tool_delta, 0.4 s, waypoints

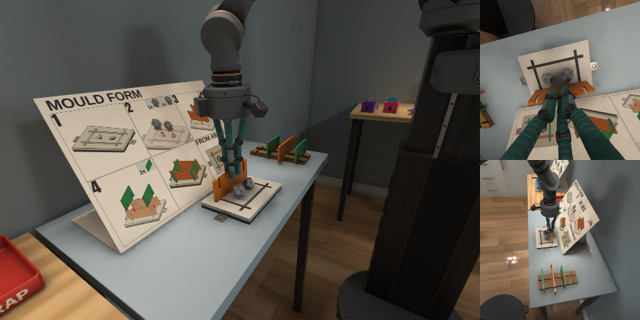R -26 239 506, 1 100 2, -4 3 -100, 11. Camera 307, -1 39 92, 100 3 0

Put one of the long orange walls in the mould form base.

R500499508498498500489
